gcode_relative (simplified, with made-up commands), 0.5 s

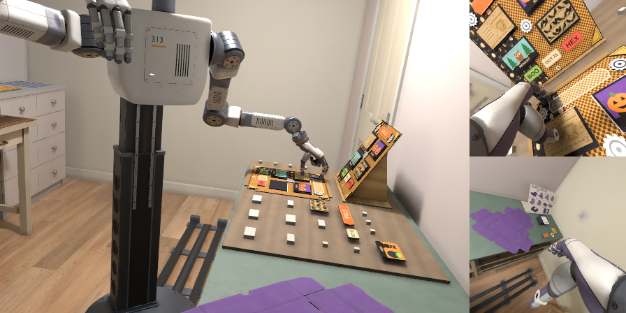R 478 -260 478, 0 0 -100, 100 0 0, 96, tips 15 -12 123, 21 106 124, 4 106 125, -13 107 122, -28 104 102. L 102 675 36, 2 2 -100, -62 -78 -3, 64, tips 15 -8 124, 24 -86 125, 6 -86 125, -10 -40 66, -22 -39 60. Base. Camera 1285 -484 517, -81 52 -26, 52 85 10

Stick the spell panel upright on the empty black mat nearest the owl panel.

T2 G91 G1 X0.0 Y0.2 Z-3.7 A0.0 B0.0 C0.0 S63.9
